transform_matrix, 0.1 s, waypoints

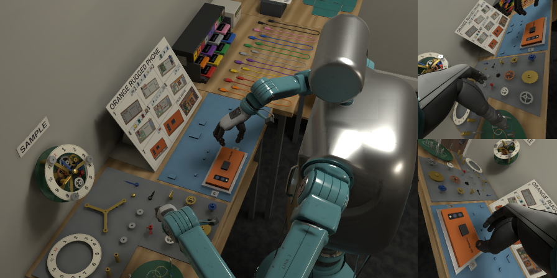R 390 -111 115, 1 1 -100, 87 50 1, 35, tips 16 22 124, 21 72 126, 4 71 125. L 422 302 150, 0 0 -100, -77 64 0, 96, tips 15 12 123, 21 -106 124, 4 -106 125. Base. Camera 88 891 1253, 24 -64 -73, -94 -34 -1
right matrix: -0.495 0.869 0.011 0.390 0.869 0.495 0.007 -0.111 0.001 0.013 -1.000 0.115; gripper: 0.035; thumb: 0.016 0.022 0.124; index: 0.021 0.072 0.126; middle: 0.004 0.071 0.125
left matrix: -0.640 -0.768 -0.003 0.422 -0.768 0.640 0.001 0.302 0.001 0.003 -1.000 0.150; gripper: 0.096; thumb: 0.015 0.012 0.123; index: 0.021 -0.106 0.124; middle: 0.004 -0.106 0.125
base: 0.000 0.000 0.000

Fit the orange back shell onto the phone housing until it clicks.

right matrix: -0.646 0.763 0.003 0.390 0.763 0.646 0.006 -0.123 0.003 0.007 -1.000 0.115; thumb: 0.015 0.022 0.124
left matrix: -0.638 -0.770 -0.004 0.422 -0.770 0.638 0.001 0.301 0.002 0.004 -1.000 0.150
